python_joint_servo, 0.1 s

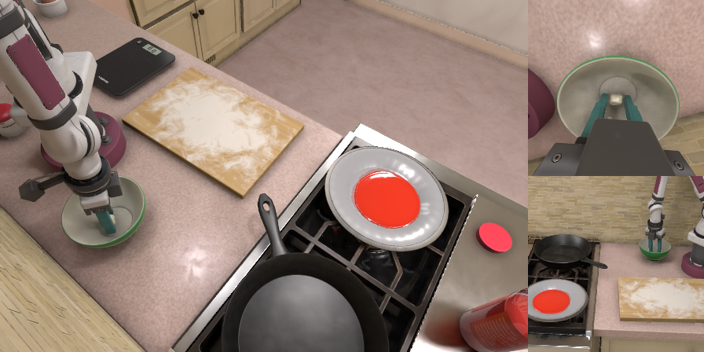R joints 61 29 144 -38 15 -44, 77 -204 22, -15 0 -99, 22 -97 -4, 31. Camera 325 -533 610, 10 55 -83, 99 -14 3
arm.servo_j([1.070, 0.510, 2.517, -0.661, 0.262, -0.774])
arm.gripper.move(0.031)

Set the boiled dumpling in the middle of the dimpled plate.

arm.servo_j([1.069, 0.509, 2.518, -0.661, 0.262, -0.774])
